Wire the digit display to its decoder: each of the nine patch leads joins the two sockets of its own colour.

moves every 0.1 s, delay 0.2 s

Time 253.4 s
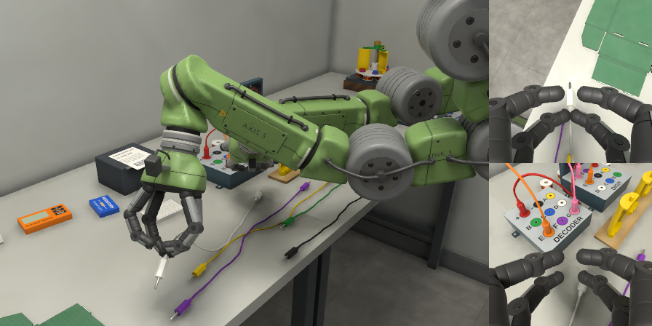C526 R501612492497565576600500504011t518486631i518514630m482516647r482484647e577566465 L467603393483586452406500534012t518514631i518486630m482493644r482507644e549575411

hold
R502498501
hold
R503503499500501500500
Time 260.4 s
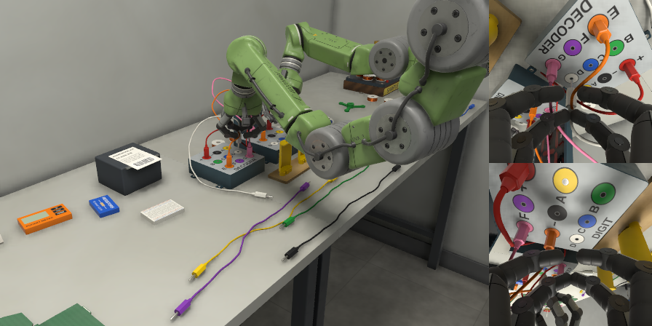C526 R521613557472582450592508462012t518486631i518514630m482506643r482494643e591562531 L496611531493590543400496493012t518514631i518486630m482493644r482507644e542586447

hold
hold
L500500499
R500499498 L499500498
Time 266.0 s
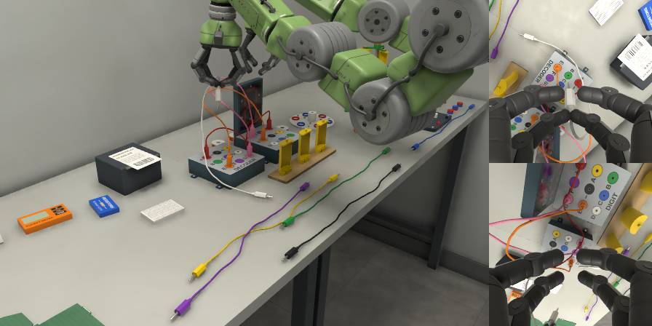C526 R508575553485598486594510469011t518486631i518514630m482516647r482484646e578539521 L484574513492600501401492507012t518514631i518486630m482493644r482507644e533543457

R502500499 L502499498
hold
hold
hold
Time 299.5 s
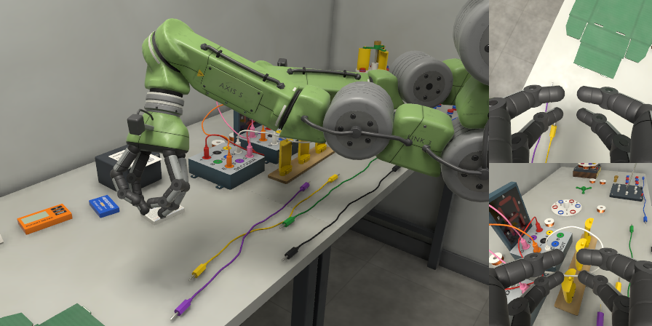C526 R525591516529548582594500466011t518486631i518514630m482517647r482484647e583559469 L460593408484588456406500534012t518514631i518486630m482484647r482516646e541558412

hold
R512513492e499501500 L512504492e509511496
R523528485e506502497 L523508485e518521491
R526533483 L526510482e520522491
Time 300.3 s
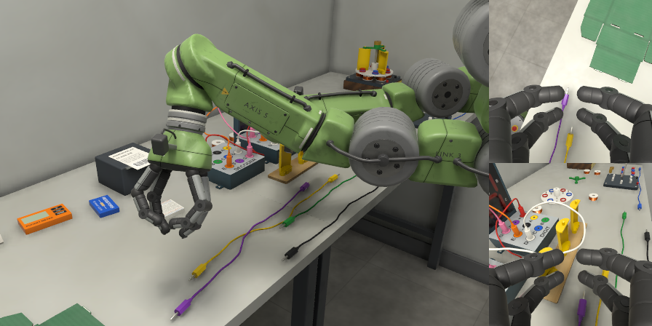C526 R534606509529548583594500466011t518486631i518514630m482516647r482484647e590562467 L470597399484588456406500534012t518514631i518486630m482484647r482516646e550567408

R503506499
hold
hold
hold
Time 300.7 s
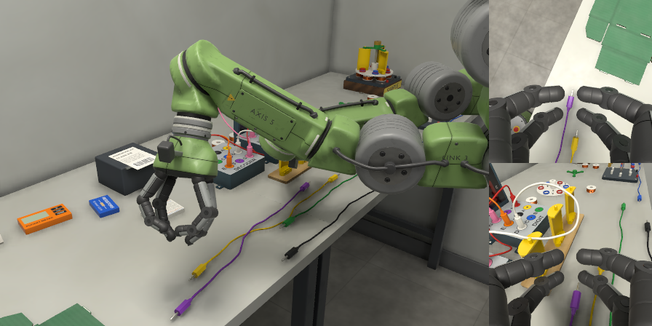C526 R535613507529548583594500466011t518486631i518514630m482516647r482484647e591563466 L472599398484588456406500534012t518514631i518486630m482484647r482516646e552569407

hold
R501499501 L502499501
R502499502
L503499501
hold
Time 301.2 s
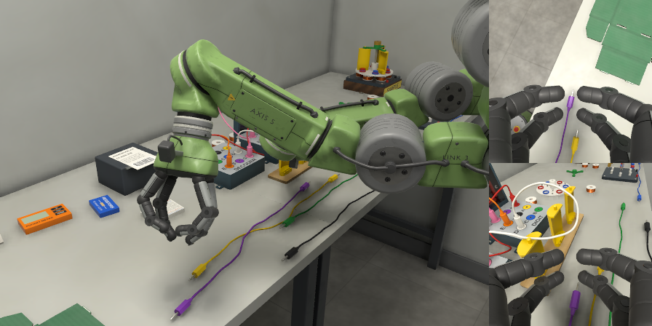C526 R535612507529548583594500466011t518486631i518514630m482516647r482484647e591563466 L472599398484588456406500534012t518514631i518486630m482484647r482516646e552569407

hold
L501499500
R501502499
R500507496e497509498 Le499499500
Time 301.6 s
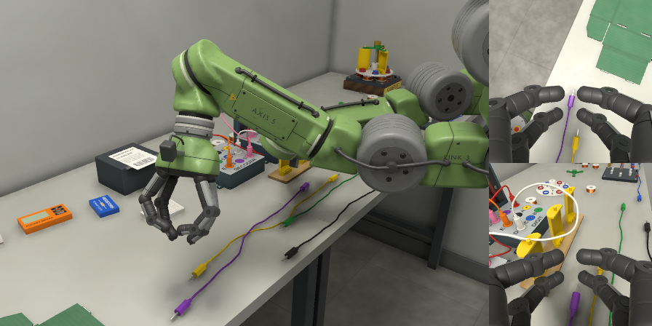C526 R536612507529548583594500466011t518486631i518514630m482516647r482484647e592564466 L472599398484588456406500534012t518514631i518486630m482484647r482516646e553569407

R499513493500501500500
R499519490500502500500
R498522488
R498523489499501500500
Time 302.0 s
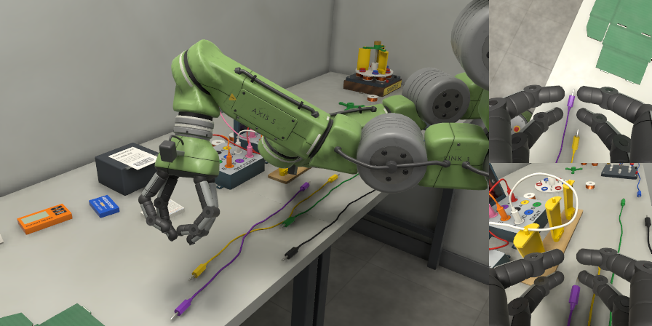C526 R535618504531548582594500465011t518486631i518514630m482516647r482484647e589567465 L472599398484588456406500534012t518514631i518486630m482484647r482516646e553569407

R499520492499501500500
R500516494
R500514495500501501500
R500513496
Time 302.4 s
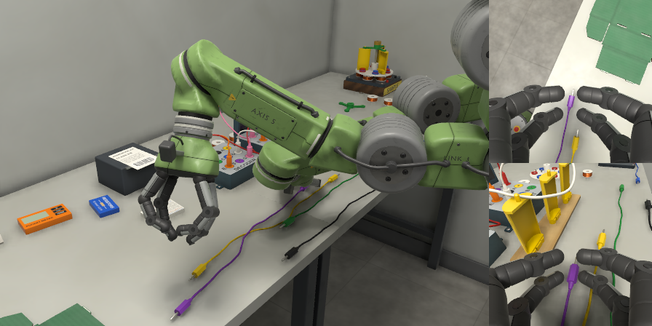C526 R534627501532548581593499463011t518486631i518514630m482516647r482484647e585570463 L472599398484588456406500534012t518514631i518486630m482484647r482516646e553569407

R500509498
R501504499
hold
hold
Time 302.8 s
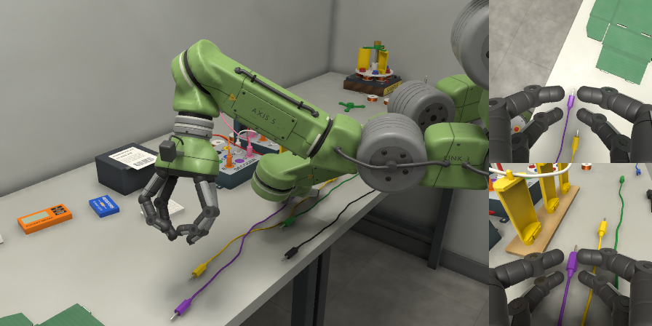C526 R533631499533548581593500462011t518486631i518514630m482516647r482484647e583572462 L472599398484588456406500534012t518514631i518486630m482484647r482516646e553569407

Rm500484495r500515495
Rm500479491r500522491
Rm500481492
hold
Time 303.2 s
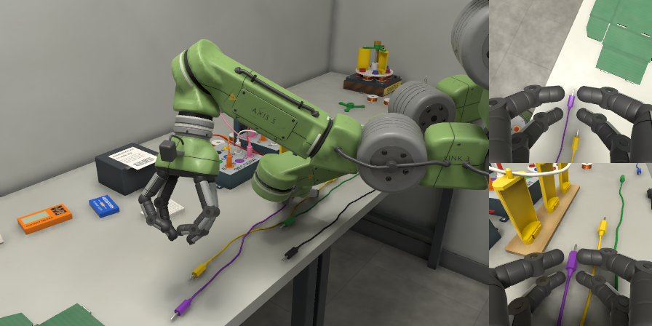C526 R533631499533548581593500463011t518486631i518514630m482509645r482490645e583572462 L472599398484588456406500534012t518514631i518486630m482484647r482516646e553569407

hold
hold
hold
hold
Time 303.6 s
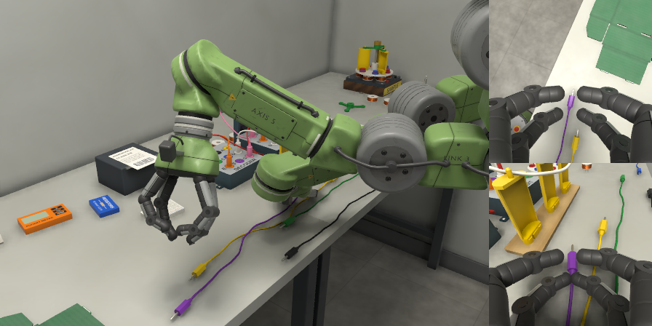C526 R533631499533548581593500463012t518486631i518514630m482507644r482494644e583572462 L472599398484588456406500534012t518514631i518486630m482484647r482516646e553569407

hold
hold
R501491501496500501500e508503504
R501483501492500503500 L501499500499500501500
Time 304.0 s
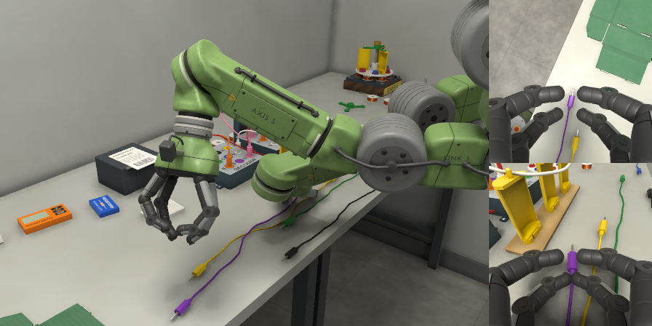C526 R533631499533548581593500463012t518486631i518514630m482507644r482494644e583572462 L472599398484588456406500534012t518514631i518486630m482484647r482516646e553569407

R501478499488500505500 L502501500496500502500e498510502
R499476496485500506500 L502504500493500502500
R496476493484500506500 L501506500491500503500
R494478491484500506500 L501508500489500504500
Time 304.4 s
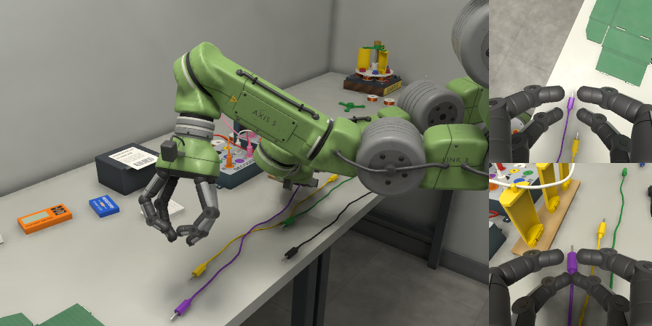C526 R533623498528564572593500463012t518486631i518514630m482507644r482494644e590571465 L472600398483586451406500534012t518514631i518486630m482484647r482516646e553572408

R493480490484500506500 L501509500487500505500e506516505
R493480489484500506500e501487506 L501509500486500505500e505516505
R494481489484501506500 L501509500487500505500
R494481489484501506500 L501509500487500505500
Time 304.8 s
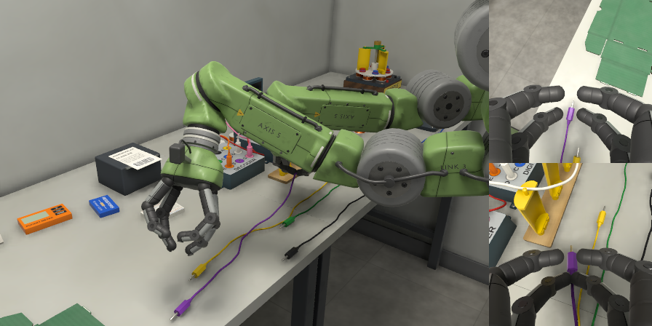C526 R529615493521581554593500464012t518486631i518514630m482507644r482494643e593566468 L472604398478574436406500533012t518514631i518486630m482484647r482516646e555578409

R494484489484500506500 L502512500487501504500
R494485491484500506500 L502512500487501505500
R496488493484500506500e502493510 L502515500487500505500
R498492495485500506500e505493511 L502516501488500504500
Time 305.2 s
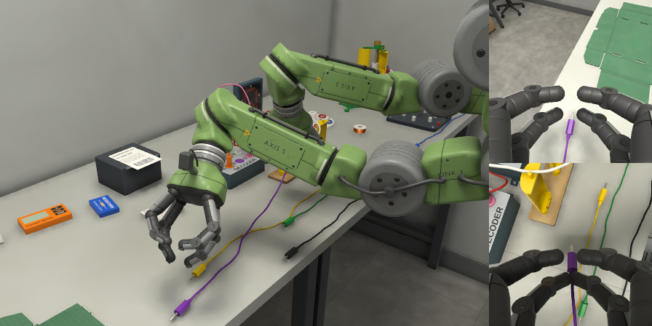C526 R525608488513593533593500463012t518486631i518514630m482507644r482494643e593563471 L472608397472558424406500534012t518514631i518486630m482484647r482516646e558583411

R500495498490500504500 L501510501
L501502500498500501500
hold
hold
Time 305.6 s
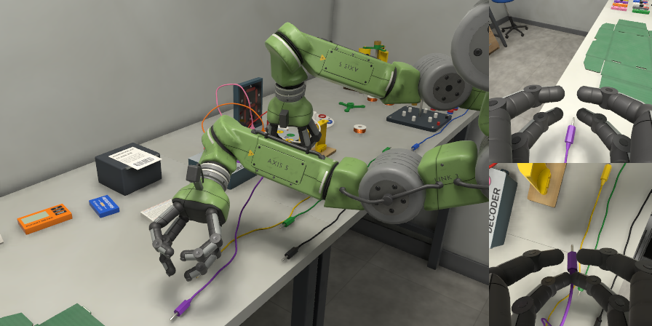C526 R524606487507598519593500463012t518486631i518514630m482507644r482494643e595561474 L472612397470549418406500534012t518514631i518486630m482484647r482516646e558585411

hold
hold
hold
hold
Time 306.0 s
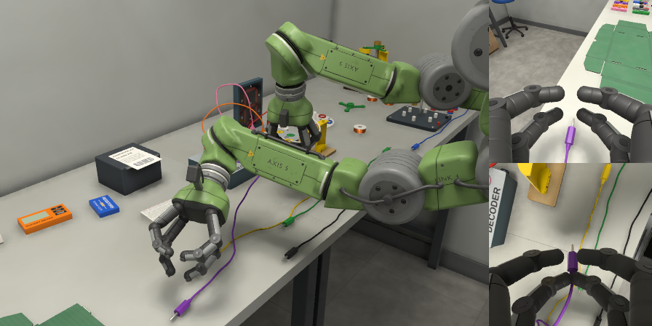C526 R524606487507598519593500463012t518486631i518514630m482507644r482494643e595561474 L472612397470548418406500534012t518514631i518486630m482484647r482516646e558585411

hold
hold
L502500501
L503506503
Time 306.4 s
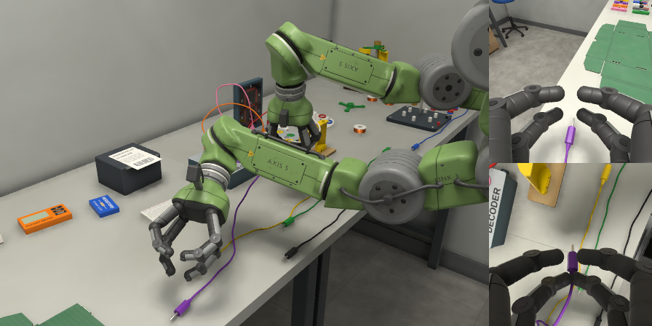C526 R524606487508598519593500463012t518486631i518514630m482507644r482494643e595561474 L472612397470548418406500534012t518514631i518486630m482484647r482516646e558585411

L503512505
L504518508
L505522510
L505522509
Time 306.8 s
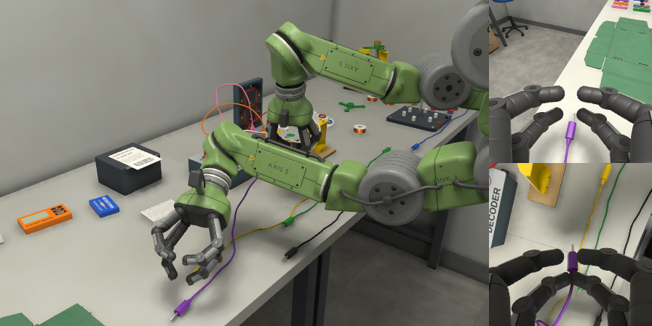C526 R524606487508598519593500463012t518486631i518514630m482507644r482494643e595561474 L473618399470548418406500534012t518514631i518486630m482484647r482516646e558587412

L505520508
L504517506
L503514505
L502512503
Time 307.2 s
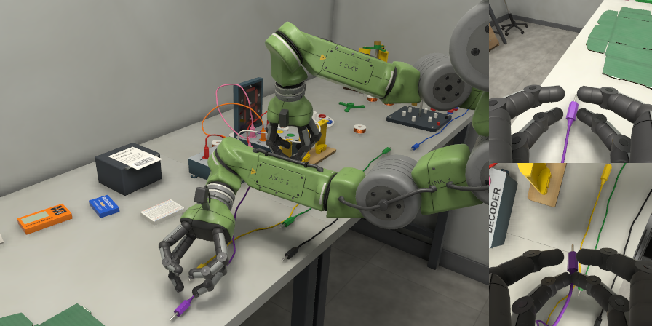C526 R524606487508598519593500463012t518486631i518514630m482507644r482494643e595561474 L474626402470548418406500534012t518514631i518486630m482484647r482516646e558589413

L502510502
L502506501
hold
hold
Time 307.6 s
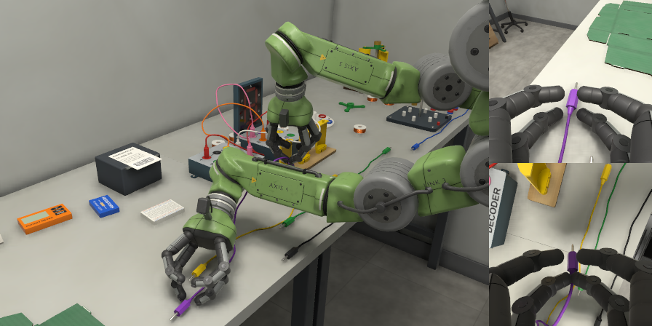C526 R524606487508598519593500463012t518486631i518514630m482507644r482494643e595561474 L474631404470548418406500534012t518514631i518486630m482484647r482516646e557590414

Lm500499500r500490499
Lm500512498r500483494
Lm500521491r500478489
Lr500486493
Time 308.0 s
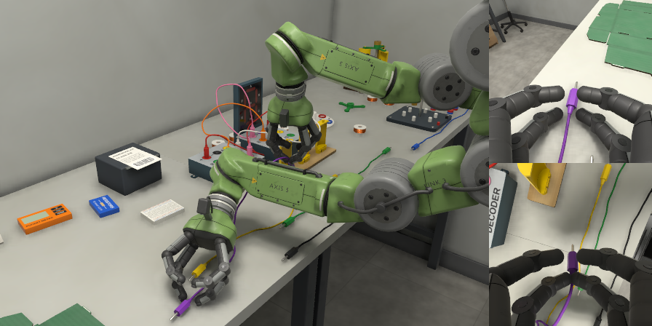C526 R524606487507598519593500463012t518486631i518514630m482507644r482494643e595561474 L474631404470548418406500534011t518513631i518486630m482484647r482508645e557590414

Lm500516492r500494496
Lm500516492r500495497
Lm500517492r500495498
L501499500m500517492
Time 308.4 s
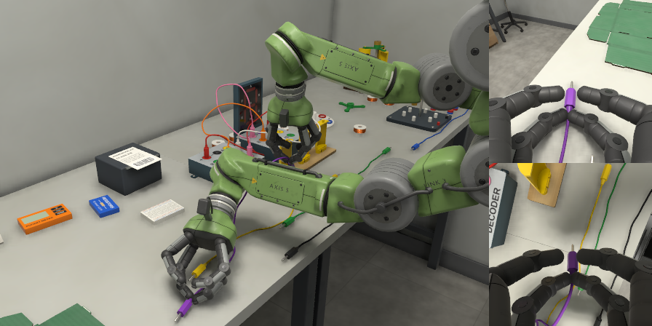C526 R524606487508598519593500463012t518486631i518514630m482507644r482494643e595561474 L474631404470548418406500534012t518514631i518486630m482491645r482504643e558591414

Lm500517492
Lm500517491
Lm500518491
hold
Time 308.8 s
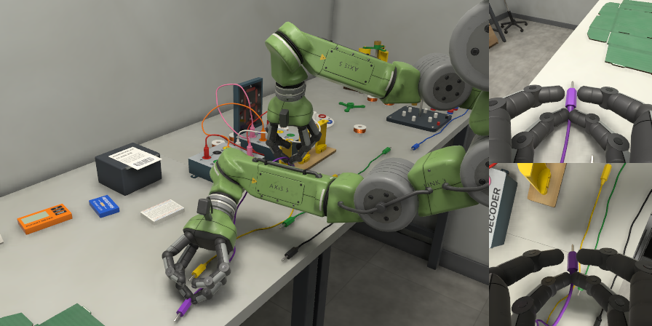C526 R524606487508598519593500463012t518486631i518514630m482507644r482494643e595561474 L474631404470549418406500534012t518514631i518486630m482492645r482506643e558590414

L501498500501500500500m500518491
L501492499504499499500
R501499501500501500500 L500484500508498499500m500518490
R499494509499503501500 L498476508512497499500
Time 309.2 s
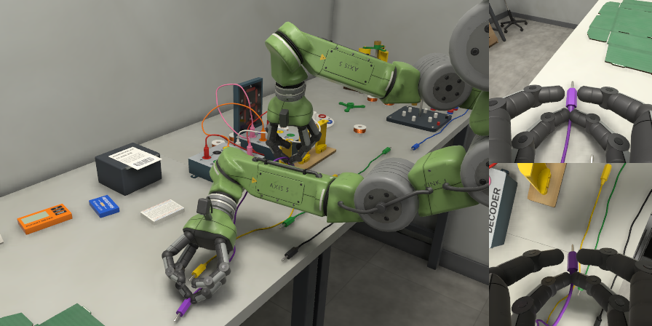C526 R524606487508598519593500463012t518486631i518514630m482507644r482494643e595561474 L474631404471550418406500534012t518514631i518486630m482493645r482506643e558590414

R496489520498505503500 L495471517513497498500
R493485530498507504500 L492470527513497498500
R490481537497508505500 L490470535512497498500
R489479541497509505500 L489470540511497498500
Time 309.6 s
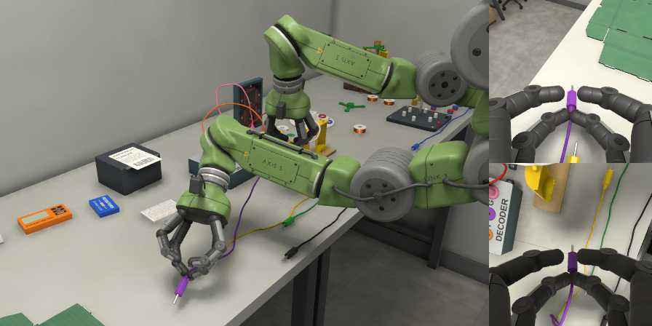C526 R522602494506598517590502457012t518486631i518514630m482507644r482494643e593559478 L472620410476566429404497529012t518514631i518486630m482493645r482507643e553584416

R489478542497510506500 L489471541511497498500
R489478542497510506500 L489471540511497499500
R489477542497510506500 L490471540511497499500
R490477542497510506500 L489470541511498499500
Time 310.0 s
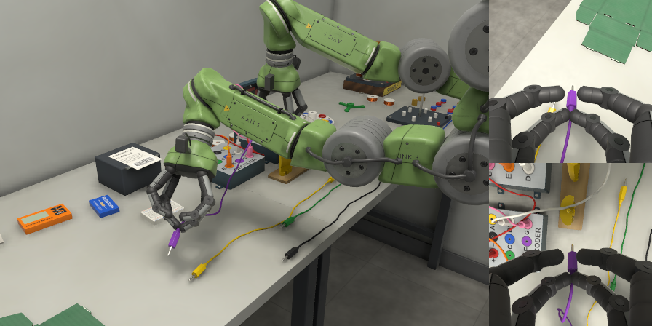C526 R517593512500599511583506444012t518486631i518514630m482507644r482494643e589554488 L467608428481577439403495524012t518514631i518486630m482493645r482507643e543572424

R490478542497510506500e493494515 L489471541511498498500e477463520
R489478542497510506500e488485527 L490471541512497498500e487475511
R488478542497510506500e488481528 L490471541512497499500
R489478541497510506500 L489471541511497498500e476466520
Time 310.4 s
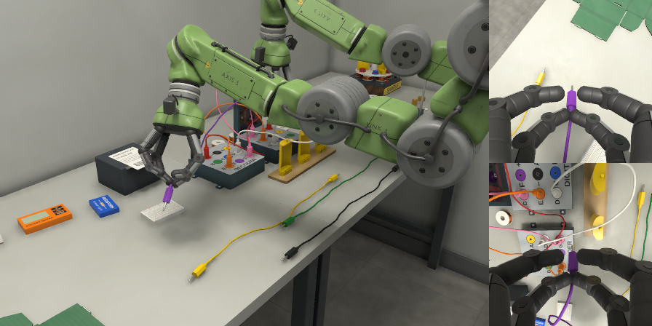C526 R511584531493600507572510432012t518486631i518514630m482507644r482494643e583548499 L462596447485587452402494519012t518514631i518486630m482493645r482507643e533558433

R489477541497510507500 L489470540511498499500e478463519
R491478540497510507500 L491472539512498499500
R494479538497510507500 L495473538513497499500
R500480535497511507500 L501473535514497499500
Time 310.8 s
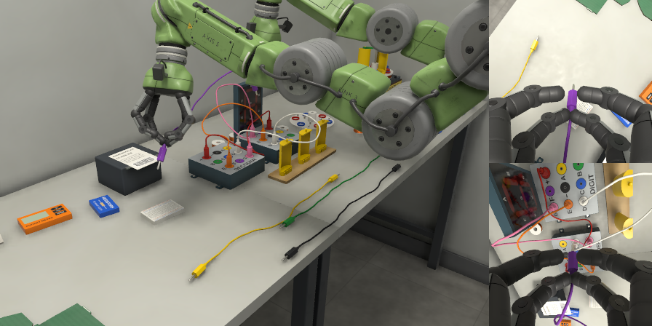C526 R506575549485599503560512421012t518486631i518514630m482507644r482494643e579539511 L458584465490593466401494515012t518514631i518486630m482493645r482507643e524544441

R506482532497512507500 L508476531515497498500e494485505
R513484528497513508500 L515478527517496498500e500489499
R518486525496513508500 L519478525519496498500e505493495
R521488523495513508500 L522480523519496497500e507497493
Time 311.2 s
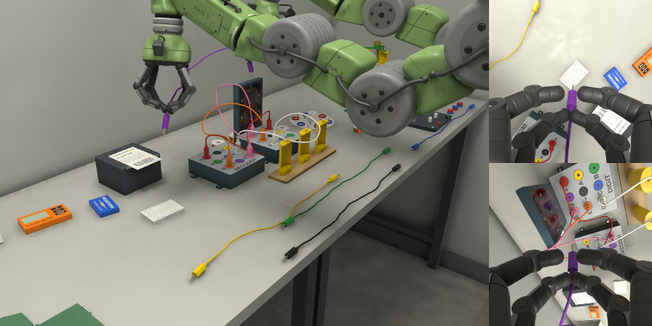C526 R506568562477597502546513412012t518486631i518514630m482507644r482494643e580534518 L459575479494598484401495509012t518514631i518486630m482493645r482507643e522537444

R520486523496514508500e508503510 L522479523518496497500e506500494
R519487523496514508500 L522480524518495497500
R519487524495513508500 L522481524518495497500e507507495
R519487524495513508500 L522482524518496497500
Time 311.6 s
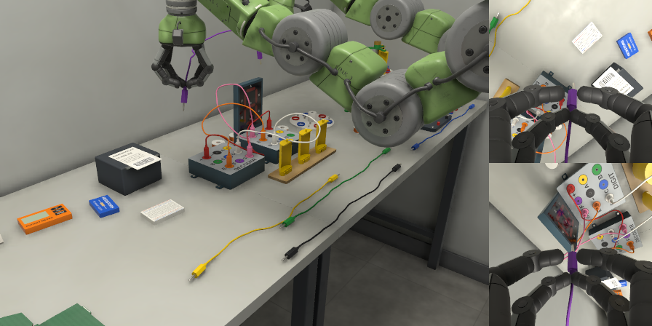C526 R514562572466594502525511404012t518486631i518514630m482507644r482494643e586537524 L468566490498599510400497502012t518514631i518486630m482493645r482507643e525535441

R519487523496513507500 L522481525519496497500
R519487522496513507500e506500508 L522481525519496497500e504517498
R517488520496513507500 L520482523517496497500
R511492512497508505500 L513488514511497498500
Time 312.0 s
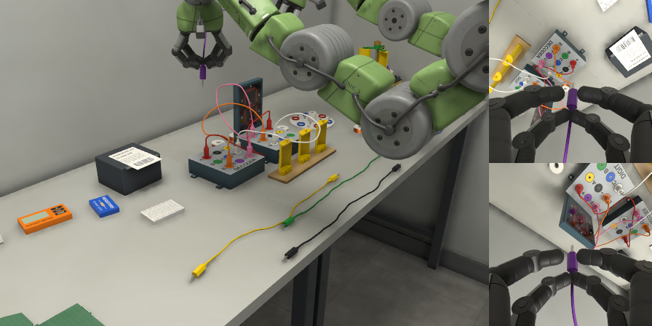C526 R522556584455589504502505400012t518486631i518514630m482507644r482494643e595539532 L479557504500592540400503494012t518514631i518486630m482493645r482507643e529542439

R505497504
hold
hold
R500499498
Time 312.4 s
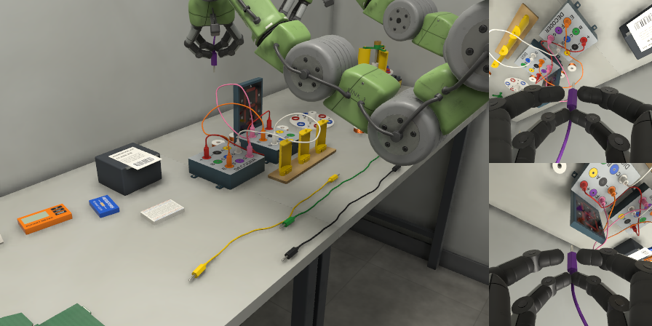C526 R525554588451587505495503400012t518486631i518514630m482507644r482494643e597540534 L482554508501587549400505492012t518514631i518486630m482493645r482507643e530546439

hold
R501499498 L502499498
R501499497 L502499497
hold
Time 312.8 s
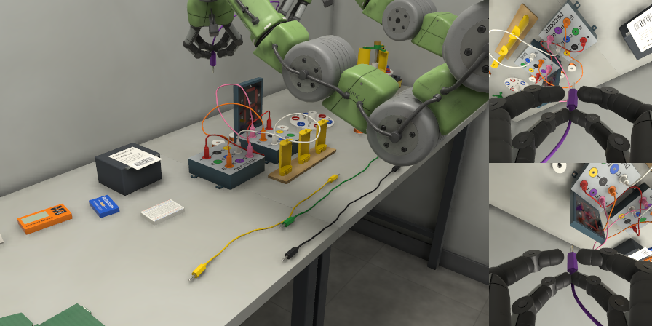C526 R525554588451587505495503400012t518486631i518514630m482507644r482494643e597540533 L482554508501587549400506492012t518514631i518486630m482493645r482507643e530546439

L500499498
hold
hold
hold
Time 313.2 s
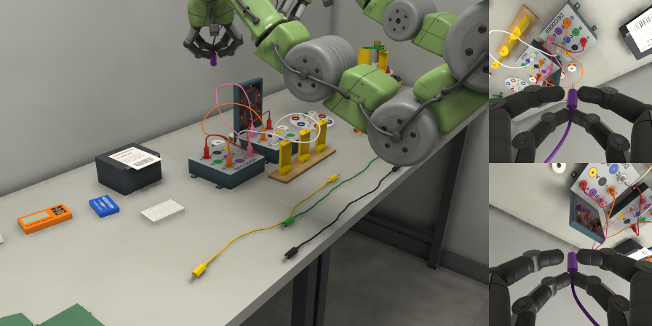C526 R525554588451587505495503400012t518486631i518514630m482507644r482494643e597540533 L482554508501587549400506492012t518514631i518486630m482493645r482507643e530546439

hold
hold
R501501498e498505502 L501502499
R501507499e498511502 L501508499
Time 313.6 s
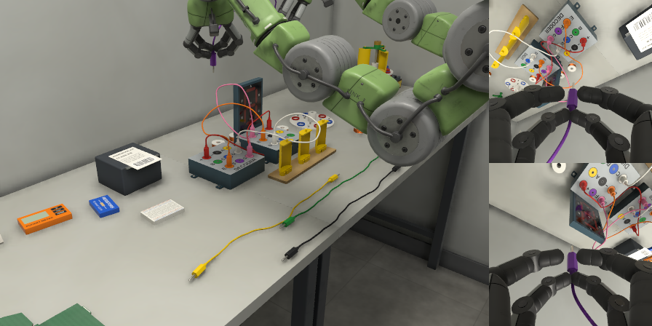C526 R525554588451587505495503400012t518486631i518514630m482507644r482494643e597540533 L482554508501587549400506492012t518514631i518486630m482493645r482507643e530546439

R501516499e499517501 L501516499
R501522499e500522500 L501522499e500521500
R501525499e499526500 L501525499e499525500
R501523499e499524501 L501523499e498524501
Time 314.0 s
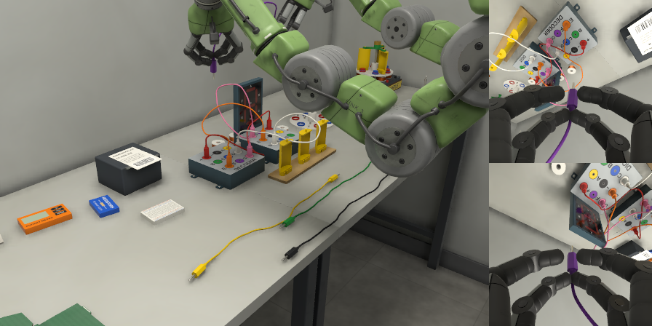C526 R525561587451587505495503400012t518486631i518514630m482507644r482494643e597548534 L482561508501587549400506492012t518514631i518486630m482493645r482507643e530552439

R501518499e499518500 L501518499e498519501
R501509498 L501510498
L501502498
R502499498
